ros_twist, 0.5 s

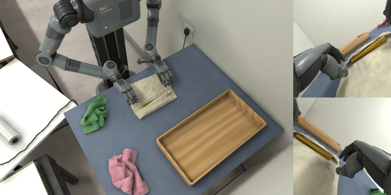R 414 -110 844, 62 3 -78, 78 0 62, 31, tips 17 23 123, 26 70 125, 6 71 125, -15 70 121. L 420 104 843, 62 -3 -78, -78 3 -62, 30, tips 16 -24 124, 26 -70 125, 6 -70 124, -15 -70 121. Base. Camera 984 -365 1938, -43 26 -87, 54 84 -1

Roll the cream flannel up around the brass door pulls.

right_twist: {linear: {x: -0.017, y: 0.002, z: 0.023}, angular: {x: -0.02, y: 0.11, z: 0.00}}
right_gripper: {position: 0.033}
right_thumb: {thumb_x: 0.000, thumb_y: 0.000, thumb_z: 0.000}
right_index: {index_x: 0.000, index_y: 0.003, index_z: 0.000}
right_middle: {middle_x: 0.000, middle_y: 0.000, middle_z: 0.000}
right_ring: {ring_x: 0.000, ring_y: 0.000, ring_z: 0.000}
left_twist: {linear: {x: -0.015, y: 0.004, z: 0.020}, angular: {x: 0.01, y: 0.09, z: 0.00}}
left_gripper: {position: 0.034}
left_thumb: {thumb_x: 0.000, thumb_y: 0.003, thumb_z: 0.000}
left_index: {index_x: 0.000, index_y: -0.002, index_z: 0.000}
left_middle: {middle_x: 0.000, middle_y: -0.002, middle_z: 0.000}
left_ring: {ring_x: 0.000, ring_y: 0.000, ring_z: 0.000}
cmd_vel: {linear: {x: 0.000, y: 0.000}, angular: {z: 0.000}}
